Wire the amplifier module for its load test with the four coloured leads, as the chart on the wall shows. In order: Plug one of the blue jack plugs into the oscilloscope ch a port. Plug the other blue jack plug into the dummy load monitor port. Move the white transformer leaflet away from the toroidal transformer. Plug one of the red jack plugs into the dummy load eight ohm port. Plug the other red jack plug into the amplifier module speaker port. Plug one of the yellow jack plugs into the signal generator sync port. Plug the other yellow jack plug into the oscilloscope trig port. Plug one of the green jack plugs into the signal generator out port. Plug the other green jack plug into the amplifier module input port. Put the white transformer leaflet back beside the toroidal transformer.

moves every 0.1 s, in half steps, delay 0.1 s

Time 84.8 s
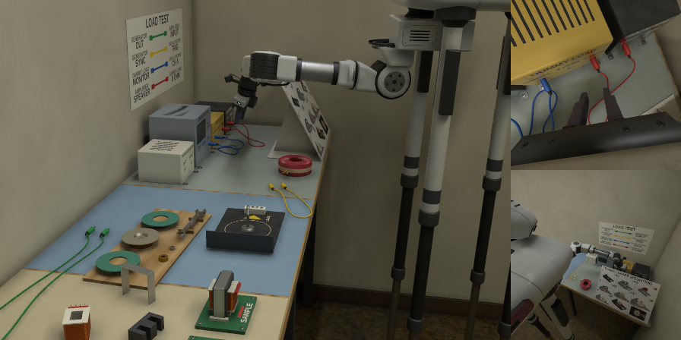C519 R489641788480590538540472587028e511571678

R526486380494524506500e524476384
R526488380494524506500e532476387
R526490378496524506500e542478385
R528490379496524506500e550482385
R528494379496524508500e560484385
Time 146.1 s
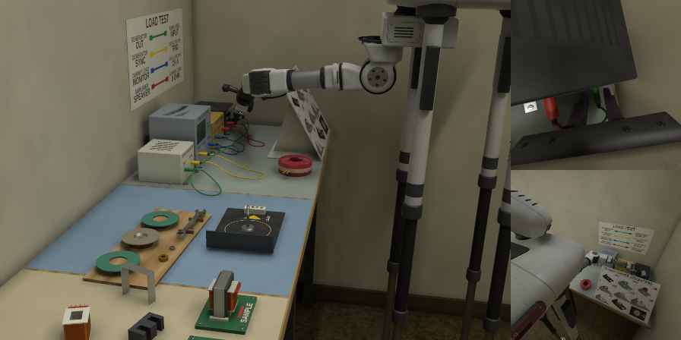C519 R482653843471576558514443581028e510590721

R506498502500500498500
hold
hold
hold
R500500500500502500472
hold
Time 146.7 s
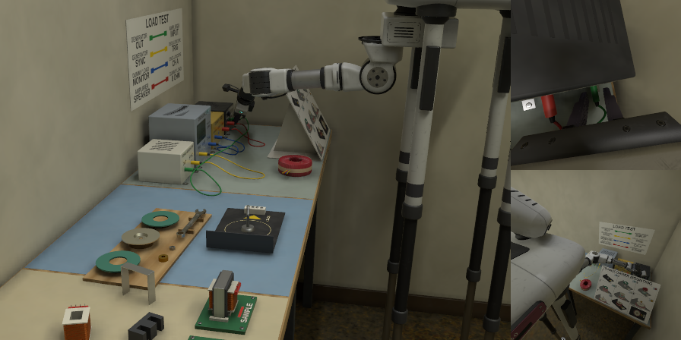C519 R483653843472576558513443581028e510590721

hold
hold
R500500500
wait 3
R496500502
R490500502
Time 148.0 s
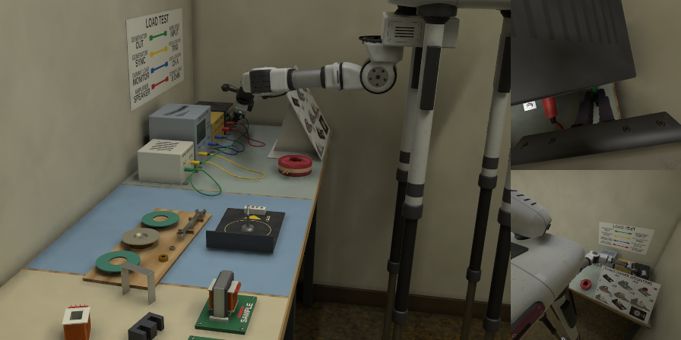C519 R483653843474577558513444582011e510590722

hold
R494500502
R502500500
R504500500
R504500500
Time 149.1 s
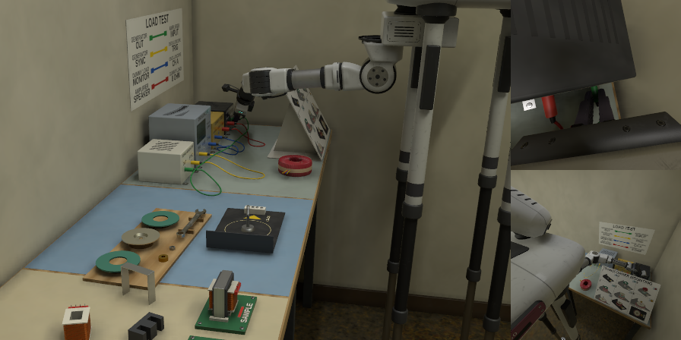C519 R483653843473577558513443581011e510590722

R476500504
R478500506502498504500
hold
hold
R490500502
R502500500
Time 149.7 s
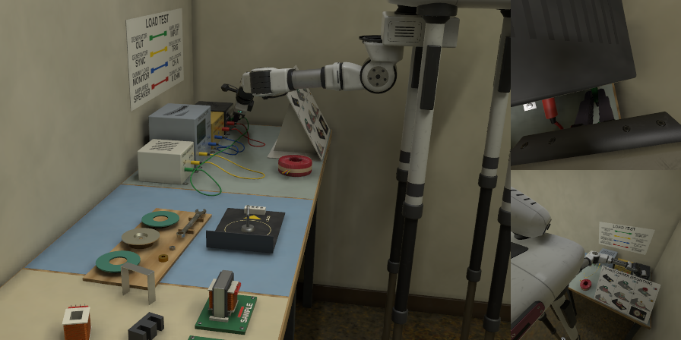C519 R483653843474578557513444582011e510590722

R504500500
hold
hold
hold
R498500500500500500517
hold
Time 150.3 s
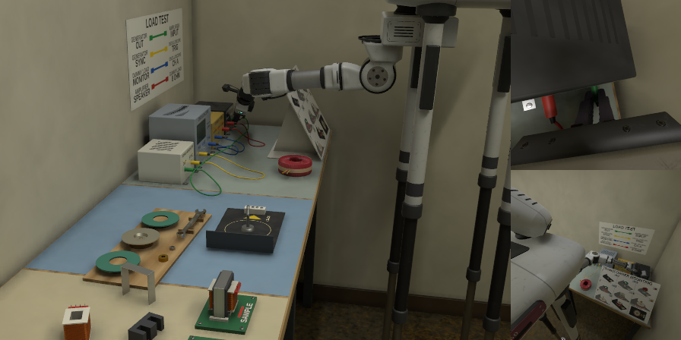C519 R483653843472577558513443581011e510590721

hold
hold
hold
hold
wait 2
R508474482500504500512
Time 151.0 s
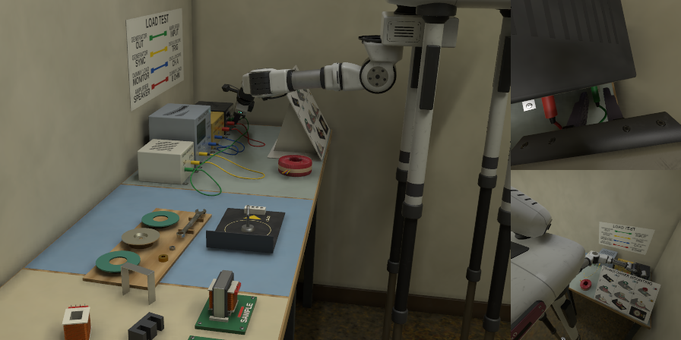C519 R483653843472577558513443581028e510591721

R517450466500510502500
R525434458500522502500
R531438465498532502500
R533440469498536502500
R533440469498538504500
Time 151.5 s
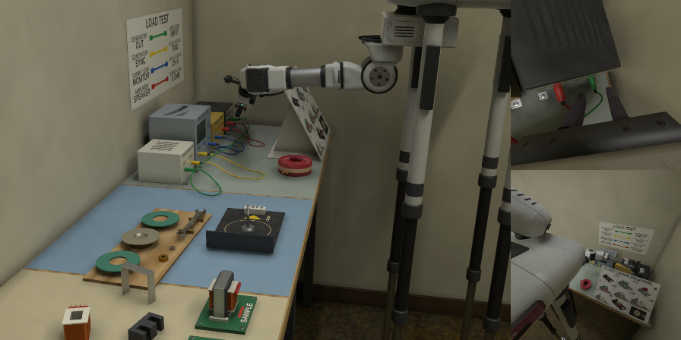C519 R487642836479576561525444579040e507586712

R533440467500538504500e491472456
R535440467500538504500
R535440467500536502500
R533436467500536502500
R535440465500538504500
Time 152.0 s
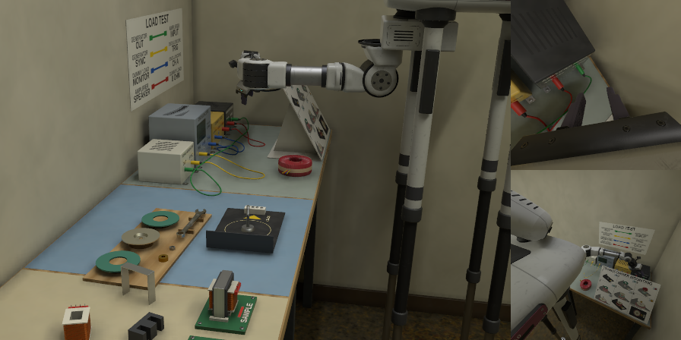C519 R497625828499576565552445566040e505579699

R535442467500538504500e499490474
R535442467500538504500
R533440467500538502500
R533442465500538502500
R535442465500536502500
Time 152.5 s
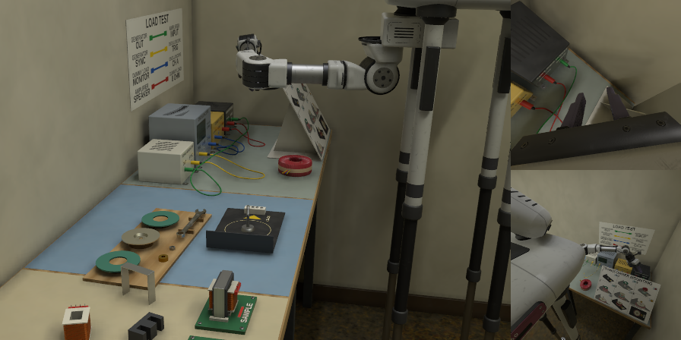C519 R505612820515576563570447547040e505578694

R537444465502536504500
R539446463502538504500
R541452463502538502500
R545458463502538502500
R551470463502536502500
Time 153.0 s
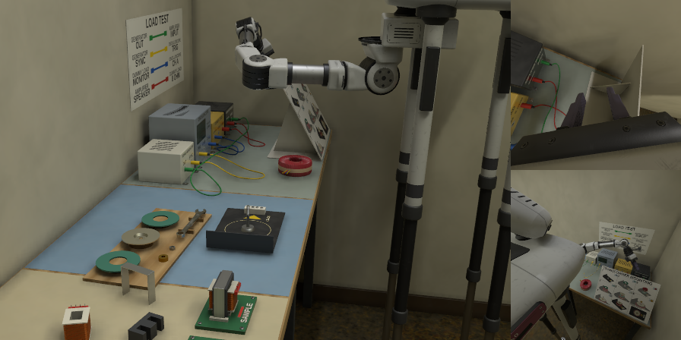C519 R514598811533576556583448521040e505577692

R557478463502536502500
R561486463502536502500
R559490465502534502500
R549494471502528500500
R534496479502520500500
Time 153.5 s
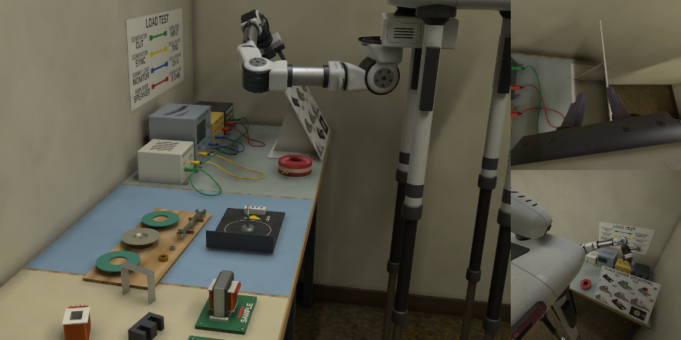C519 R528592802547576545586450494040e505579691

R518500488
R506500496500504500500e498480494
Re500478496
hold
hold
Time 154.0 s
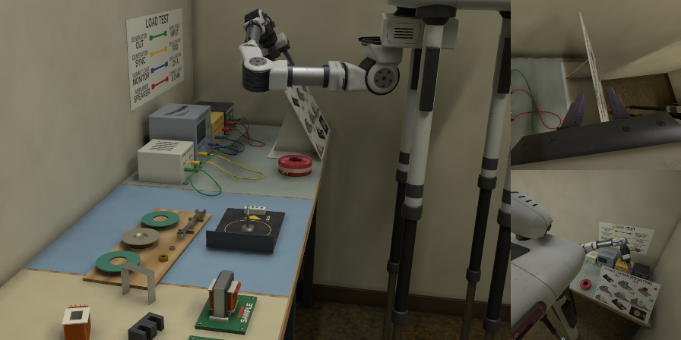C519 R532592799551575541586450485040e505578690

hold
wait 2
Re502458486
Re506426476
R500498500e508418480
Re510428486
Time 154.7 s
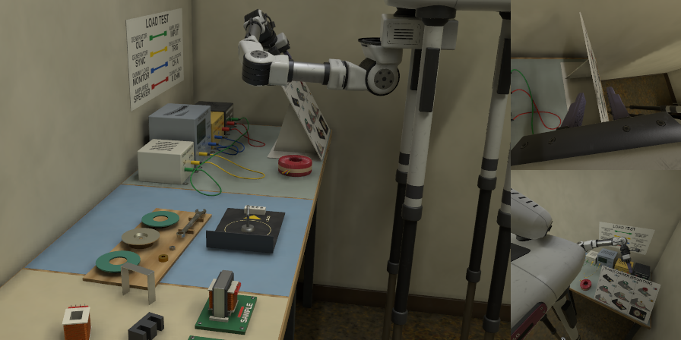C519 R532592799551575541585450485040e506571688

Re514424488
Re514438492
R500500500
hold
hold
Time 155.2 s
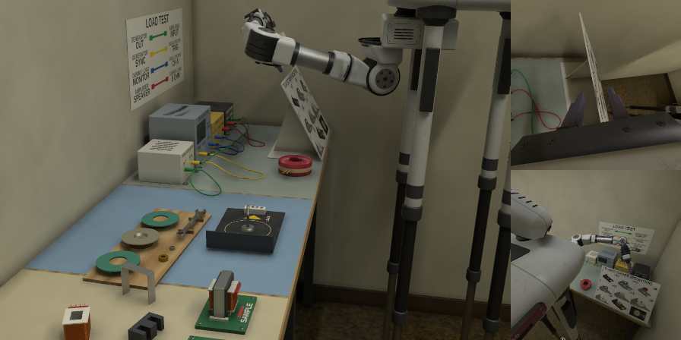C519 R532592799551575542585450485040e508556685

hold
R510518498500500500497e500502496
R518536496e500504494
R524546494e498512492
R524544494e498512494
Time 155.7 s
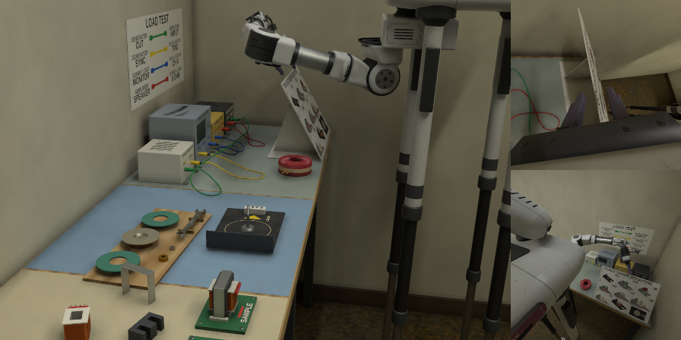C519 R534595799551575542585450485040e508556684

R524542494500500500494e498512496
R520538496e498510496
R512522498e498508498
Re498506500
hold
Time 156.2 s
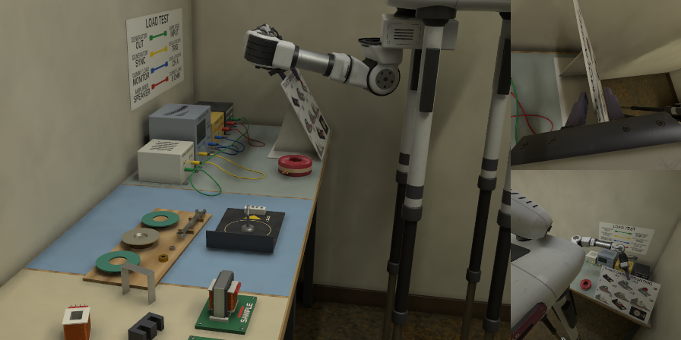C519 R539604798551575542585450485031e508559683

R500500500500500500469
hold
hold
hold
hold
